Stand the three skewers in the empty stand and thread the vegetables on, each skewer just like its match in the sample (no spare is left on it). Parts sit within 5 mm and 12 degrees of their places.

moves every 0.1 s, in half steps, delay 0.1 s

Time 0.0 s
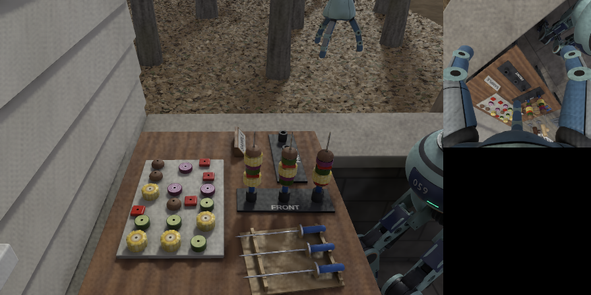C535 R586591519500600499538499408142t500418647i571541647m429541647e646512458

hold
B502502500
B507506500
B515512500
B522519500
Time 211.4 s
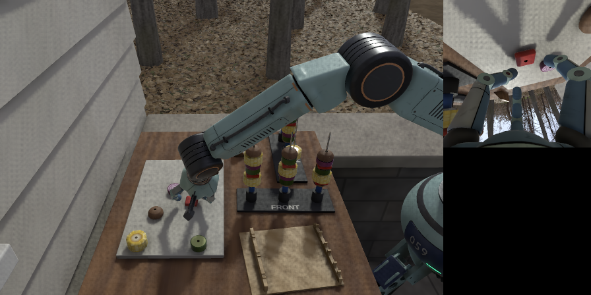C535 R481657420493585552429459557052t500492646i548528647m467519647e561558389

R500510500
hold
hold
Ri494496500
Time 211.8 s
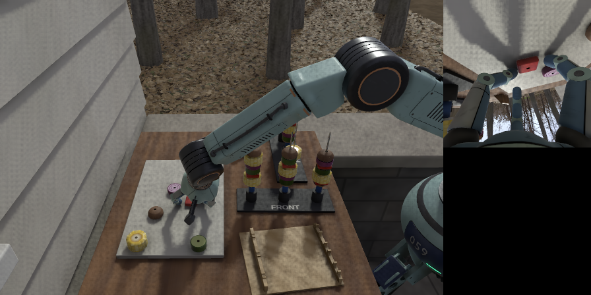C535 R481660420492585552429459557052t500492646i548529647m467519647e560559389

hold
Ri495496500
hold
Ri498498500
Ri497498500
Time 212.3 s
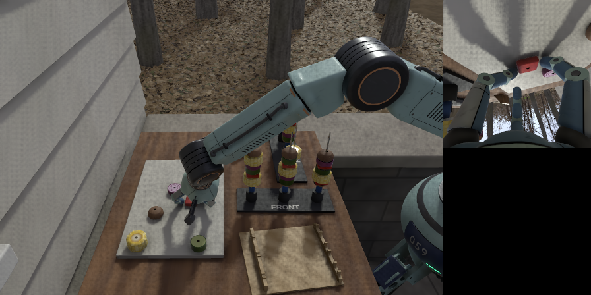C535 R481660420492585552429459557047t500492646i542525647m467519647e560559389

Ri497497500
Ri497498500
Ri498498500
Ri497498500
Ri497497500
hold
Ri495497500
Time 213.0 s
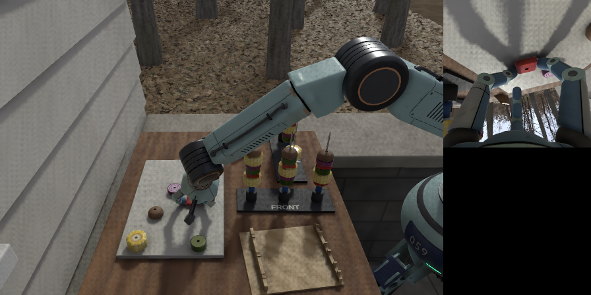C535 R481660420492585552429459557044t500492647i538522647m467519647e560559389

Ri494497499
hold
hold
Rt500501501
hold
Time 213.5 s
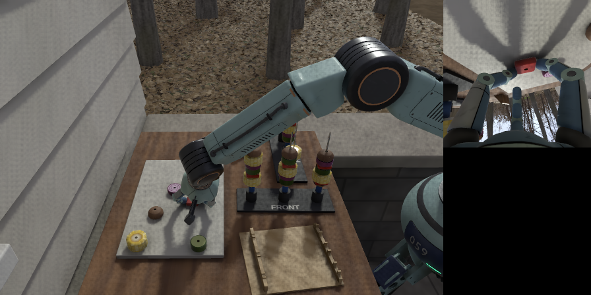C535 R481660420492585552429459557043t500491647i536521647m467519647e560559389

Rt500502500
hold
hold
hold
hold
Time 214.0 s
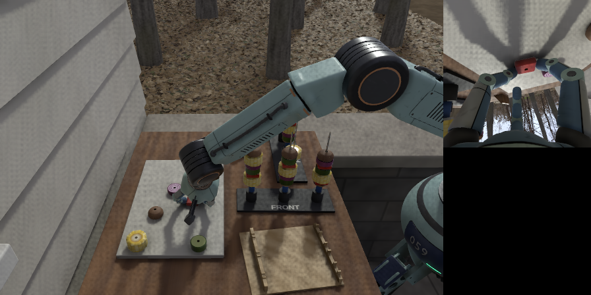C535 R481659420492585552429459557042t500492648i536522647m467519647e560559389

R500478500
R501450503497496501500
R510420509490482497500
R522400517483468488500
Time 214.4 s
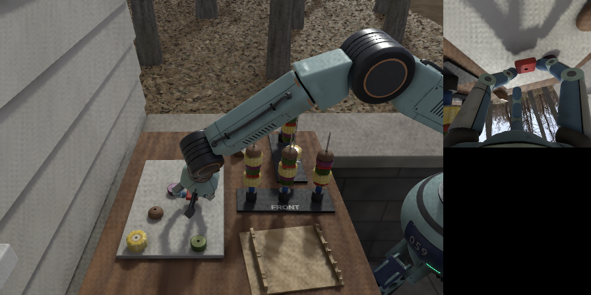C535 R482650420490587549425461554043t500492648i536522647m467519647e564552390

R536394526478456483500
R547398536477450480500
R554410542478446485500
R558420543478444489500
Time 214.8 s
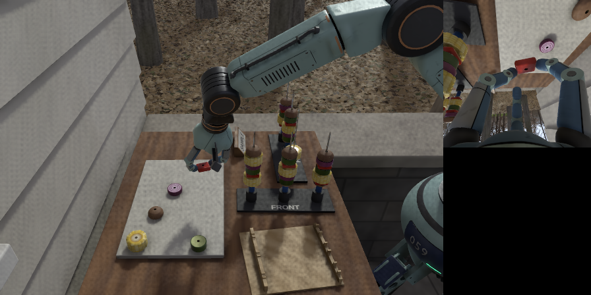C535 R491628427486595530406478528043t500492648i536522647m467519647e579534397

R562430543479446493500
R564438543482444497500
R566444542487444502500
R571448541489446507500
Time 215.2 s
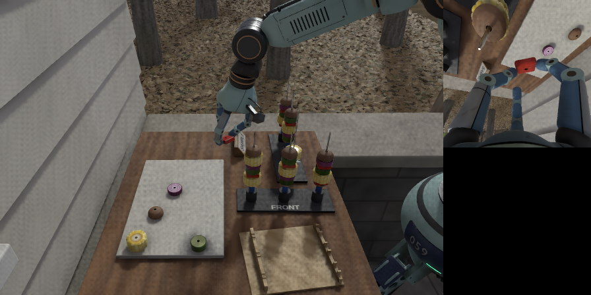C535 R503616435481597512402481495043t500492648i536522647m467519647e591524401

R575454540494448513500
R582458540497450518500
R588462540502454521500
R592466540507458523500
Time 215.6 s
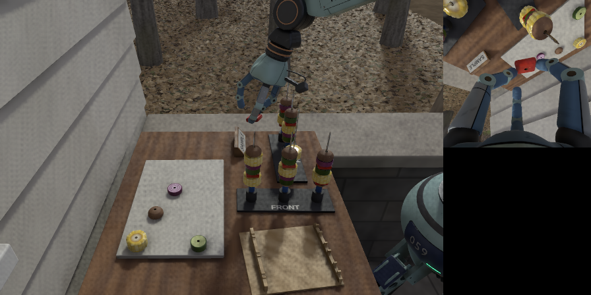C535 R520606443467594498413469461043t500492648i536522647m467519647e607516402

R598468541516464524500
R596472541518472522500
R586480533517482518500
R567492527515490513500
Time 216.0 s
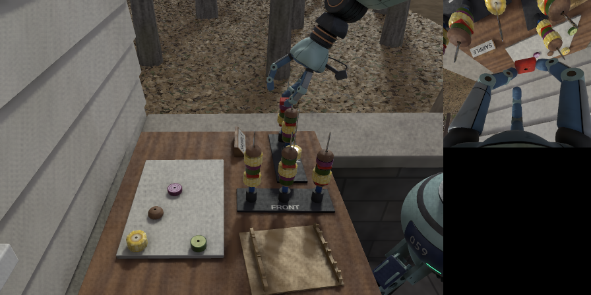C535 R542598453450586498433460438043t500492648i536522647m467519647e626510392

R539504516509494505500
R517512507
R505510504501498498500
R502504501
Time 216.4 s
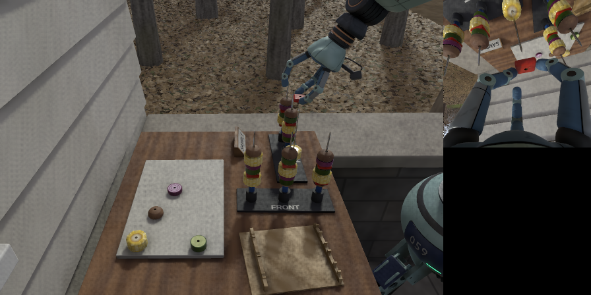C535 R547599455447585500436460434043t500492648i536522647m467519647e627510391

hold
hold
R498514499
R498528499
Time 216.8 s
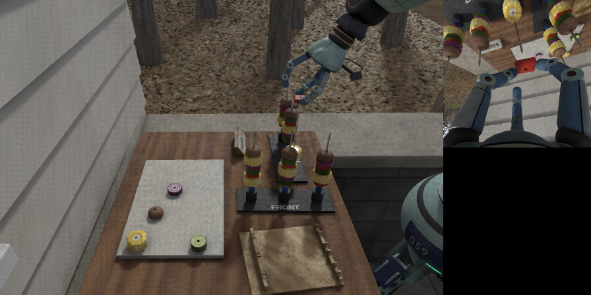C535 R547600455448585500436461434043t500492648i536522647m467519647e627510391

R500534500
R500532500
R500542500
R500554500
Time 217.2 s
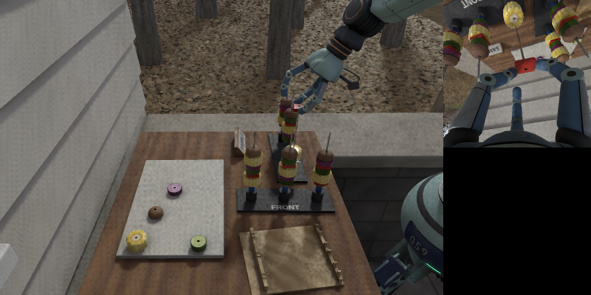C535 R547607455448585500436461434043t500492648i536522647m467519647e625510393

R499566502
R499568502
R502570501
R502570501
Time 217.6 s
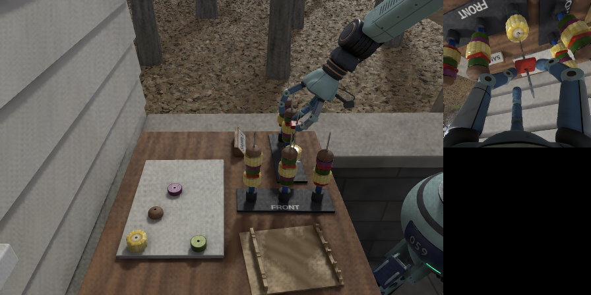C535 R548623455448585500436461434043t500492648i536522647m467519647e618512401

R500568500
R500560500
R501544503
R502530501
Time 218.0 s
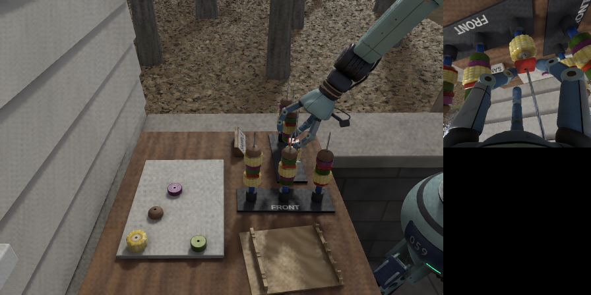C535 R548636455448585500436461434043t500492648i536522647m467519647e611515409

R500514500
hold
hold
hold
Rt500499499i506503501
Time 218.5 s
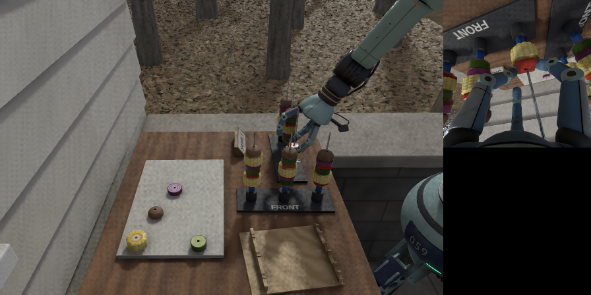C535 R548638455448585500436461434043t500492648i536522647m467519647e609516410

Rt500498499
Ri506504501
Rt500500499i505503500
Rt500501500i504502499
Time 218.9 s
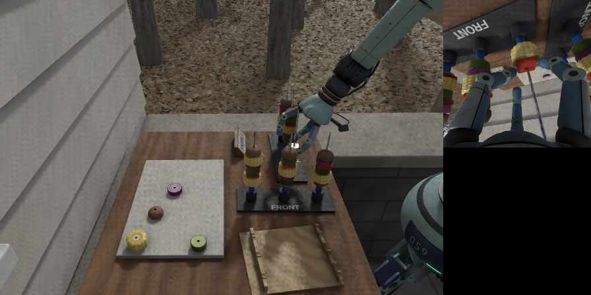C535 R548638455448585500436461434048t500490647i542525648m467519647e610516410

Rt500502500i503501499
Ri503501499
hold
hold
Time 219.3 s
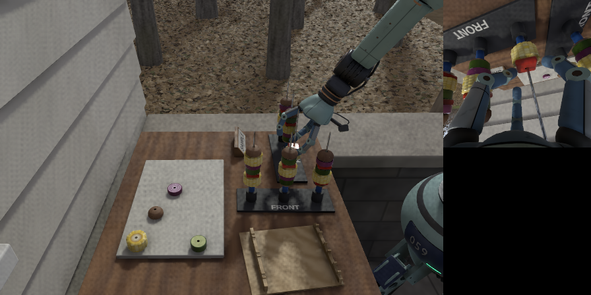C535 R548638455448585500436461434050t500492647i546527647m467519647e610516410

hold
R520498502
R539494504
R536486505
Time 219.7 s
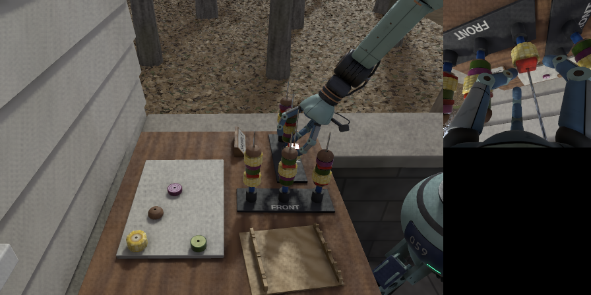C535 R550637456448585500436461434050t500492647i547527647m467519647e611515409

R522476503500498500500
R492454500500496500500
R462434494498496499500
R438420489498494499500
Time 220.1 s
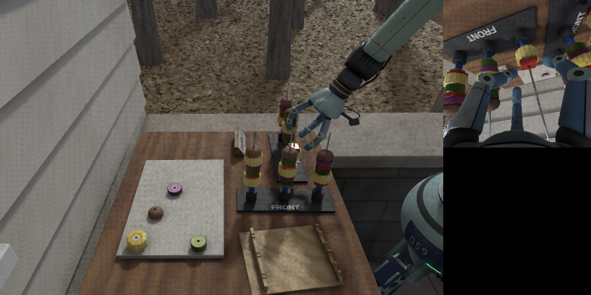C535 R553632456447585499437460433050t500492647i547527647m467519647e615513406

R426412487498494499500
R419412479500492500500
R418416466500492500500
R419424449497492501500
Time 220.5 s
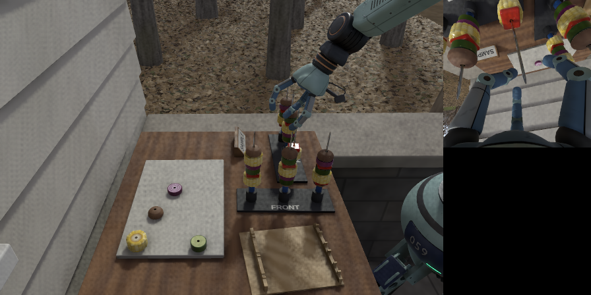C535 R538613453448586496440461430050t500492647i547527647m467519647e618512400

R422434436497492501500
R425450426497492501500
R427468418497490501500
R430496415497490501500
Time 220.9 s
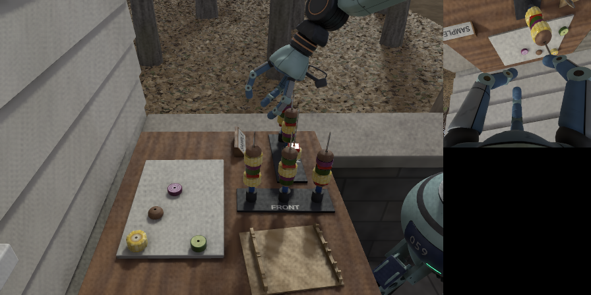C535 R521599440449586492444460427050t500492647i547527647m467519647e618512397

R433520414497492501500
R432544416497492501500
R435564419499490502500
R442578425497490501500
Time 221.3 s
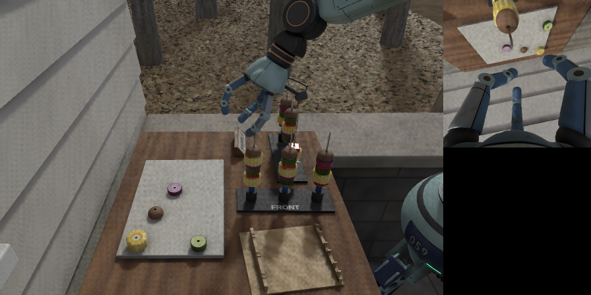C535 R504604419450586488450460424050t500492647i547527647m467519647e608515397

R445586428497492501500
R448590433497494501500
R451594436499494502500
R452596439500494500500
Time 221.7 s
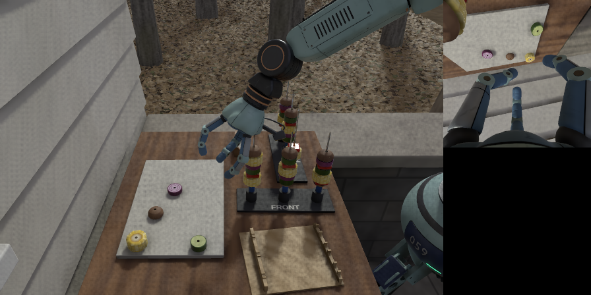C535 R494620405450585484454459421050t500492647i547527647m467519647e597520397

R453594441
R456590446
R464580455499500502500
R476564469
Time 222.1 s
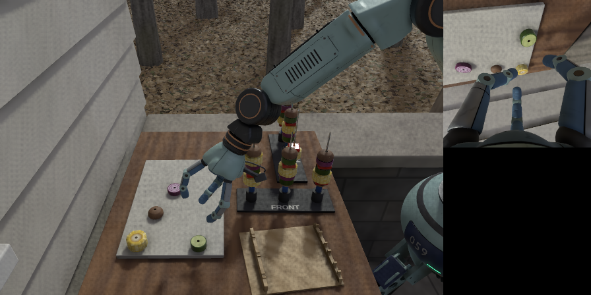C535 R484640392451586483456459420050t500492647i547527647m467519647e582531394

R488544486
R497522497
R500508500
hold
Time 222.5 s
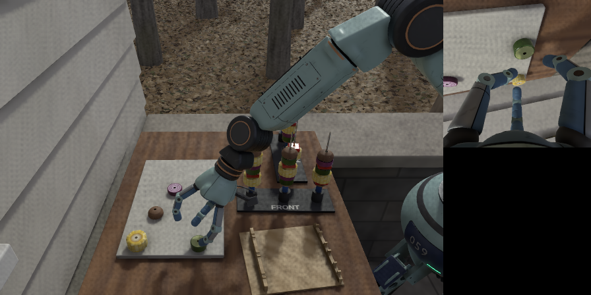C535 R480650387451585483456459420050t500492647i547527647m467519647e576537393

hold
R500512500
R500524500
R500532500
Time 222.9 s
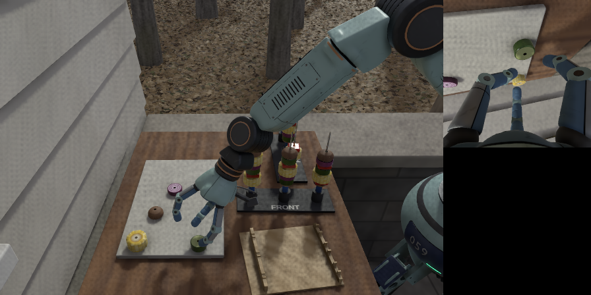C535 R481652387451585483456459420050t500492647i547527647m467519647e574538393

R499534502
R500528500
R500520500
R500510500
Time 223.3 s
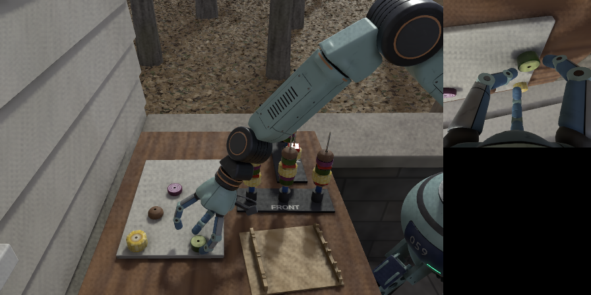C535 R480658387451585483456459420050t500492647i547527647m467519647e571542393

hold
hold
Ri494497500
hold
Ri494497500
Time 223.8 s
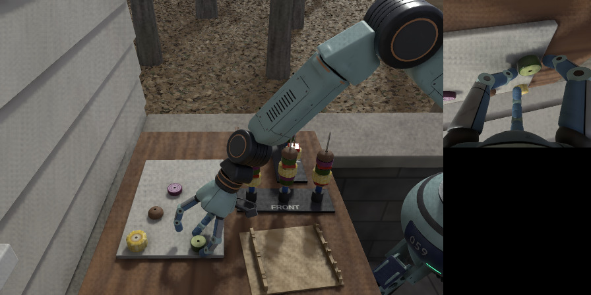C535 R480659387451585483456459420048t500492647i544526647m467519647e571542393

Ri495497500
Ri495497500
Ri495497500
Ri495497500
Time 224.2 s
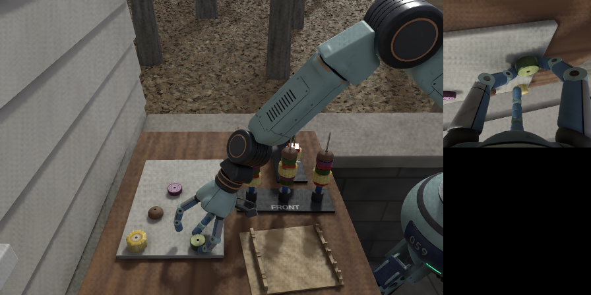C535 R480659387451585483456459420045t500492647i540523647m467519647e571542393

hold
Ri496497499
hold
Rt500499500
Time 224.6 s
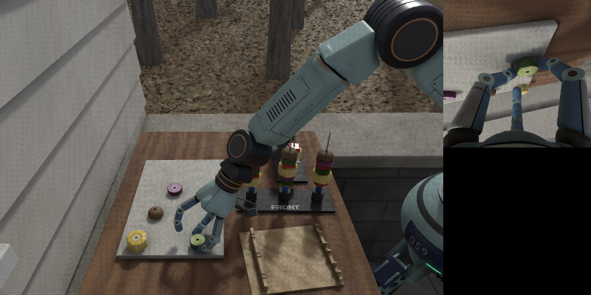C535 R480659387451585483456459420044t500492647i538522647m467519647e571542393

hold
R500496500
R500478500
R502456501
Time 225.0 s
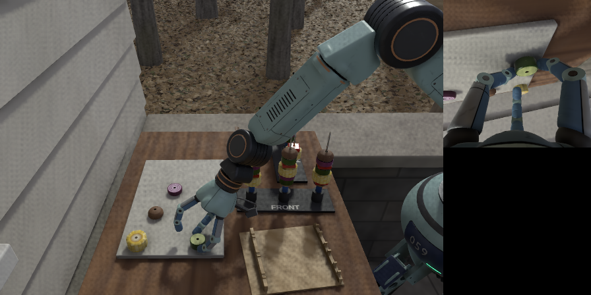C535 R480659387451585483456459420045t500490647i537522646m467519647e571542393

R506426508
R513404519
R525398535500502500500
R533400548500504500500
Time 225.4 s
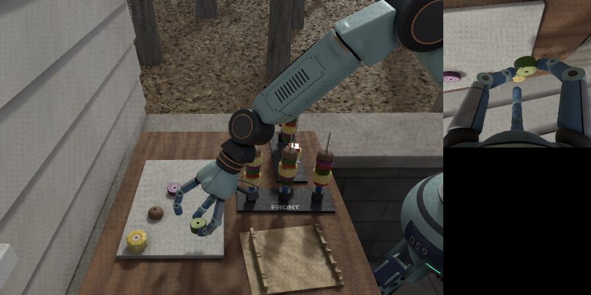C535 R482644389450585483456459420045t500490647i537522646m467519647e579533393

R537404556500504500500
R543410564501504498500
R545416569501506498500
R549418572500506500500
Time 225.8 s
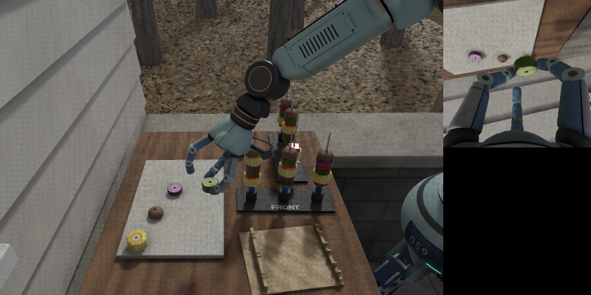C535 R491620403450585485454459422045t500490647i537522646m467519647e597520397

R554426574502506501500
R559430577503506499500
R566440577501506498500
R572448577500506500500
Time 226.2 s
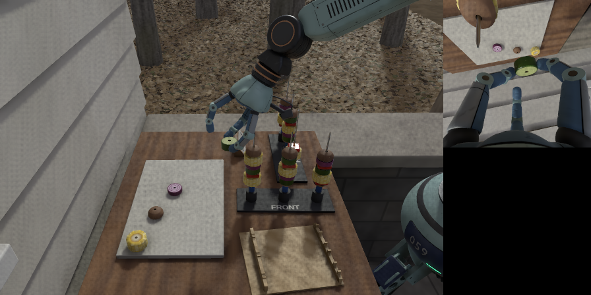C535 R501606417449585487451459423045t500490647i537522646m467519647e607515397

R578458577502506501500
R585470577503506499500
R590482574503506499500
R591492571501506498500
